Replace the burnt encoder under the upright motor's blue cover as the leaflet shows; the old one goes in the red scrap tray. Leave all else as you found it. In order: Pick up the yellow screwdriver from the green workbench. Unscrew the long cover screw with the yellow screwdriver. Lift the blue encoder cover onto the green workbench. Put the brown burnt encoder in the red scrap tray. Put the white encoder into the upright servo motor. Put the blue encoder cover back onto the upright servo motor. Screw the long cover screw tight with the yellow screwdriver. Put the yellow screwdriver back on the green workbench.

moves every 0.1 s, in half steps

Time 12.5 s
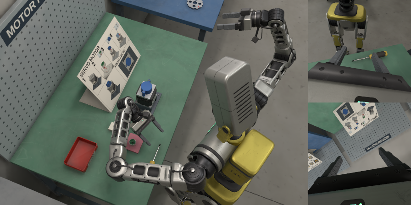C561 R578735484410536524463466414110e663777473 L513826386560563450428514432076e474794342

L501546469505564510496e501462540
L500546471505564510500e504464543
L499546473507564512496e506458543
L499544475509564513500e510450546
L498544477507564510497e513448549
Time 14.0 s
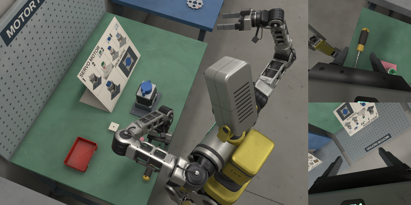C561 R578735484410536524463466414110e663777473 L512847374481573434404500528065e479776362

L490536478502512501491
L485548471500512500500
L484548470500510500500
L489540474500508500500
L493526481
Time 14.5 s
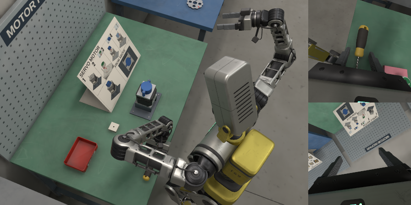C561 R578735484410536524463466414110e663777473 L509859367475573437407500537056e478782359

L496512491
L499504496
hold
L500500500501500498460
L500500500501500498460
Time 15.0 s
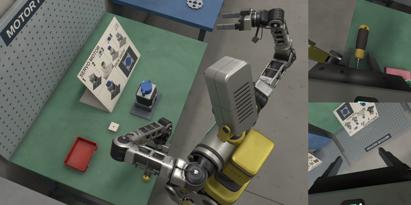C561 R578735484410536524463466414110e663777473 L509860366475573437407500537029e477783358

L500500500500500500460
L500500500499500502490
L499498502500500500490
L499498502500500500490
L500500500
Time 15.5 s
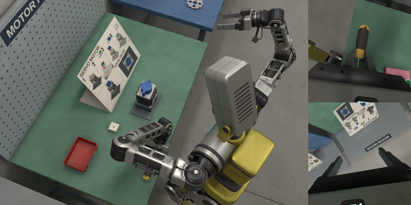C561 R578735484410536524463466414110e663777473 L509860366475573437407500537026e477783358

hold
hold
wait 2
R515512504492498500500 L500480500
R533526507483496501500 L499458502500498500500
R556544514470494502500 L502434513502486499500
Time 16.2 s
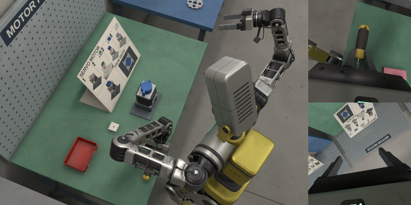C561 R581737485410537521464461415110e662782474 L509856366475574437407500537026e477780357

R572558516460492501500 L503422526507474496500
R582570517452488501500 L506430543512458495500
R582576517448488500497 L509448557514444494500e494470477
R573586513442486500500e491574479 L509458563515438492500e495478480
R557594504435484500495e511572462 L509462565517438492500
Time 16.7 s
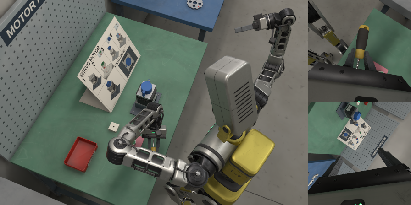C561 R601756489408538494473427437107e657804471 L511839378505581441400503497026e475771351

R524596490432484499500e528564446 L508464567519438493500
R490592478434486500493e534552439 L506464568519438493500
R453580468442488500500e522548446 L505464570517438490500
R426568462452488501495 L505464570517438490500
R408554459463490500500 L504464572519436493500
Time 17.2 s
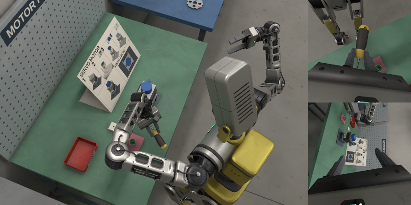C561 R595778483410525464480403483090e662819458 L513829397538587468419515444026e474769345

R400544457469494499494 L503464571519436493500
R398538456473494501500 L501462571517438492500e498488479
R398538456475494501494 L501460571517438490500
R398538458475496501500 L500460573519438493500
R396536458475496501495 L498460572519438493500
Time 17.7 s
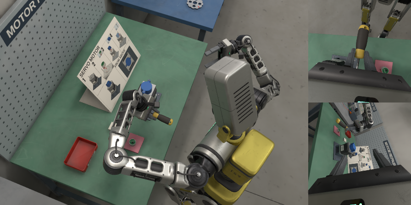C561 R568790472413513453481402509078e659824456 L513819416552585510464532412026e473767340

R398534458475494501500 L496460574519438493500
R398536458475494501494 L494460573517438490500e502480486
R399536459475496501500e444526513 L492460571519438493500e504470493
R401536461477496502496e435532509 L493460569519438493500e507464498
R412530467479496500500e436530505 L493464562517444492500e511460505
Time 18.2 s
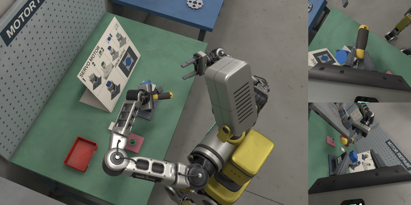C561 R541799461415499447481407531063e646829460 L512808435540577550519547414026e474761337

R429526473484498499500 L493470552514454494500
R449518481490498499500 L496478536509466496500
R468510489494500500500 L498486522505478497500
R483504495 L499492512502488499500
R492502498 L498496506
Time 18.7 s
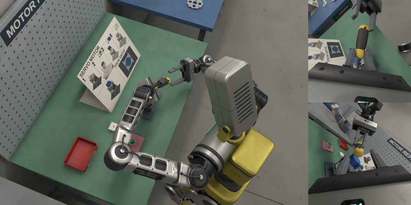C561 R529803456416493446481411541063e637834460 L511803444526571566544552427026e477753340

R498502499500500500500
hold
hold
hold
R488498492500500500496
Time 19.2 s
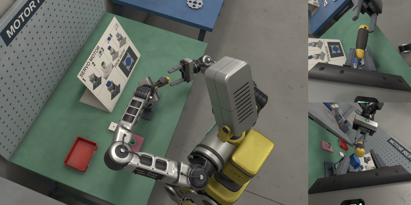C561 R529804456416493446481411541063e637834460 L511803445526571566544552427026e477753340

R474496482500498500489
R459494470
R452496465
R454496466
R462496473500500500500
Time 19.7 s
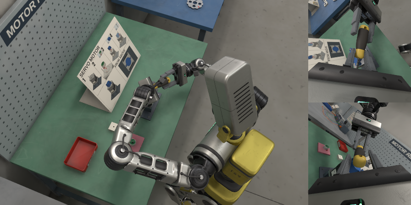C561 R518803449417493445481411540052e628835461 L511803444526571566544552427026e477753340

R473496480 L500500500
R481498486500500500497
R491500493500500500497
hold
hold
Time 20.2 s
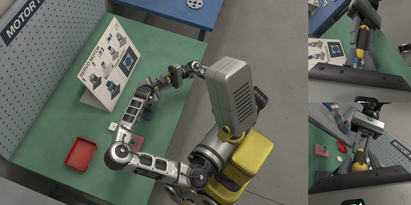C561 R514802445417493444480411540049e624835462 L511803445526571566544552427026e477753340

R499500502500500500460
R500500500500500500460
R500500500500500500490
R500500500500500500490
R500500500500500500490
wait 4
L500500500500500500530
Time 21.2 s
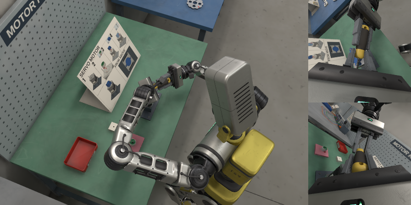C561 R514802445417493444480411540033e624835462 L511803445526571566544552427026e477753340

hold
hold
hold
L498492493
L493480479
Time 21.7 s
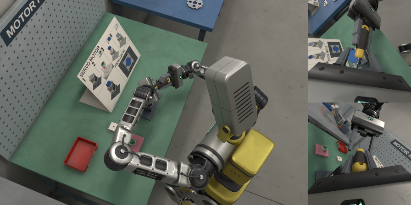C561 R514802446417493444480411540033e624835462 L510802444526571566544552427056e477753339

R496494501498498493500 L487462465501498488505
R491484504493496479500 L484450454502494470500
R481472507490494462500e471448556 L483448451505490452509
R476460512487494444500e453422572 L487452457507488440500
R475454516490498435500e442404573 L486460463504482437509
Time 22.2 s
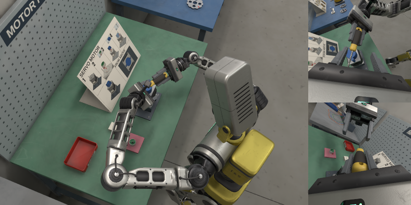C561 R510795447421515441451425546033e618824473 L506789432544555571566533433078e474761323

R476456518496504432500 L478470467499476439500
R481458517504508435500 L476490476491470460500
R484462518511512439500 L471518492478468490500
R488466520520514445500 L474538505470470516500
R492468521525516449500 L474550509466474530500e517418534
